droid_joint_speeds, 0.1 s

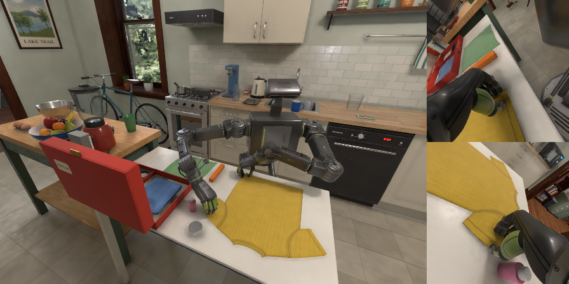R joints 67 76 -65 92 109 -63 -42, 474 -374 816, 2 1 -100, 61 79 1, 29, tips 14 24 124, 21 68 125, 4 68 125, -12 66 122, -28 69 109. L joints 74 0 -81 112 78 -66 0, 221 -175 815, 0 -1 -100, 34 94 -1, 18, tips 15 -29 124, 21 -62 125, 4 -62 125, -12 -63 122, -28 -65 109. Torso joints 269. Base. Camera 1113 -336 1469, -89 -3 -45, -3 100 1

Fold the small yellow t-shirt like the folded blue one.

[0.01, -0.04, 0.00, 0.00, -0.03, 0.00, 0.04, 0.77, 0.007, 0.016, 0.000, 0.000, -0.015, 0.000, 0.000, -0.014, 0.000, 0.000, -0.021, 0.000, 0.000, -0.019, 0.000, 0.00, 0.05, 0.01, 0.03, 0.02, 0.00, -0.03, 0.90, 0.001, -0.015, 0.000, 0.000, 0.019, 0.000, 0.000, 0.019, 0.000, 0.000, 0.019, 0.000, 0.000, 0.019, 0.000, 0.000, 0.000, 0.000, 0.00]
